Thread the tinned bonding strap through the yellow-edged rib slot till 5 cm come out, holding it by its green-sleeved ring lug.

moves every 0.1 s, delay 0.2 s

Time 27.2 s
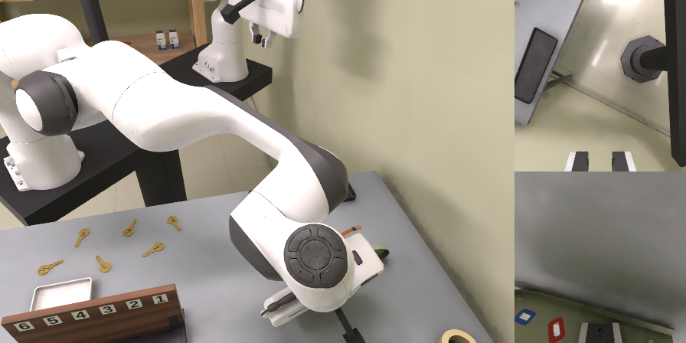C543 R526655342519591536412533464001e424587397 L498593457492599493434500575020e469513573

R498502484492490494500
R498502484493488493500
R498502484493487493500
R498506484492487493500
R498506486493487493500
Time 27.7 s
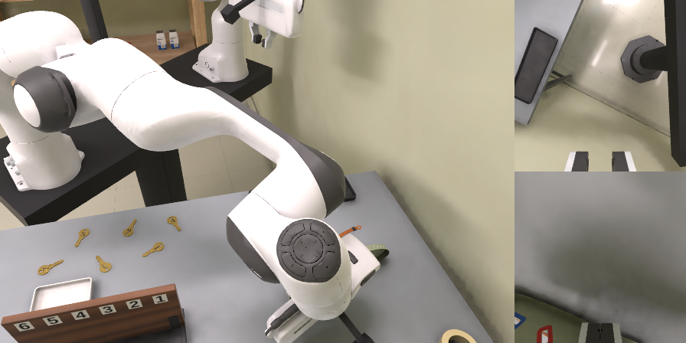C543 R526656335523593527423535447001e423586396 L498593458492599493434500575020e469513573

R498506487494489494500
R498506488495492496500
R500504494496495497500
R500501498498498498500
hold
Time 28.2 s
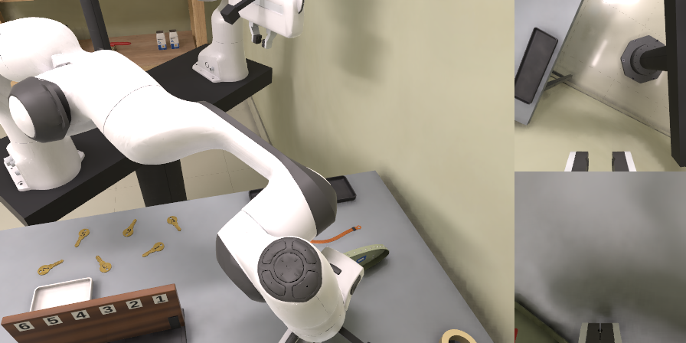C543 R525659327528594522441535427001e422588394 L498593457492599493434500575020e469513573

R500500500500500500500
hold
hold
hold
R500500500500500500512
